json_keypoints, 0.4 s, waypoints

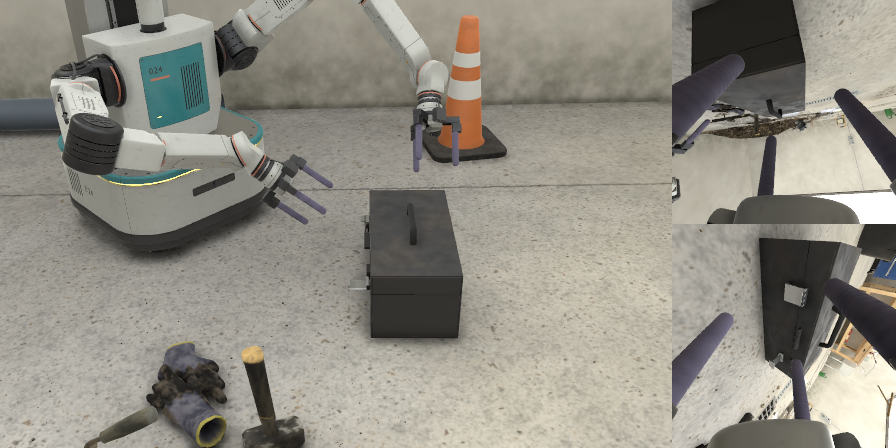R 543 113 179, 58 53 -61, -25 84 49, 116. L 674 399 243, 45 -49 -74, 73 68 0, 116. Camera 1681 -910 1023, -62 59 -51, 70 71 -3
{"right": {"points": [472.7, 49.0, 252.4, 560.0, 56.2, 145.9, 525.6, 169.8, 212.3]}, "left": {"points": [619.9, 458.2, 331.9, 724.3, 445.4, 242.6, 624.4, 353.1, 242.6]}}

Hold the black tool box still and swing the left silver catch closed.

{"right": {"points": [471.5, 47.7, 254.9, 558.5, 54.5, 148.0, 524.2, 168.4, 213.8]}, "left": {"points": [619.4, 459.4, 334.0, 723.7, 446.3, 244.6, 623.6, 354.2, 244.8]}}
